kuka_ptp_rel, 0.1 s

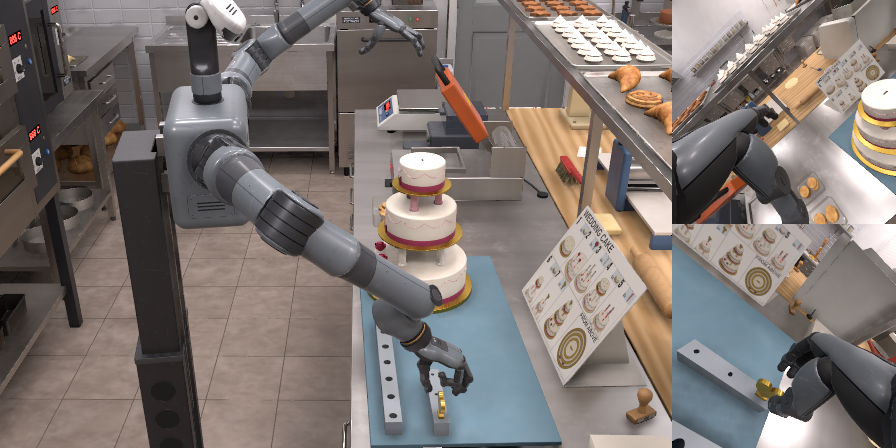R joints 56 87 -94 100 -141 24 -107, 495 -379 127, -1 0 -100, 99 -10 -1, 38, tips 17 19 124, 26 74 125, 6 74 125, -13 40 67. L joints 33 91 2 87 97 -86 -7, 544 512 590, 0 0 -100, -96 27 -1, 96, tips 17 37 106, 32 -130 106, 6 -131 107, -20 -130 104. Torso joints 923. Base. Camera 148 -1612 1138, 10 89 -45, 99 -12 -2

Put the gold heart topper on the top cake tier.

R: PTP_REL {A1 0.34, A2 -0.48, A3 -0.72, A4 -0.27, A5 -0.94, A6 -0.11, A7 1.12}
R: GRIP(37.7)
R: SET_thumb({thumb_x -0.1, thumb_y 2.0, thumb_z 0.0})
R: SET_index({index_x 0.0, index_y -1.6, index_z 0.0})
R: SET_middle({middle_x 0.0, middle_y -1.0, middle_z -0.1})
